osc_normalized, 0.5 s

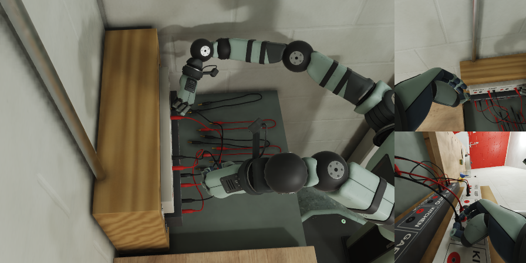R 670 -329 274, 56 15 -82, -1 98 17, 2, tips 16 28 90, 15 48 92, 5 38 52, -9 36 47. L 584 26 588, 5 -61 -79, -92 -33 20, 9, tips 13 -29 105, 18 -50 105, 3 -50 105, -10 -51 102. Base. Camera 639 380 1363, -2 -50 -87, -100 6 -1

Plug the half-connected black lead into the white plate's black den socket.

[-0.003, -0.002, -0.002, 0.000, 0.000, 0.000, 0.89, 0.001, -0.086, 0.038, -0.016, 0.082, 0.045, 0.000, 0.000, 0.000, 0.000, 0.000, 0.000, 0.003, 0.000, -0.001, 0.000, 0.000, 0.000, 0.78, 0.000, 0.000, 0.000, 0.000, 0.000, 0.000, 0.000, 0.000, 0.000, 0.000, 0.000, 0.000, 0.000, 0.000, 0.000]
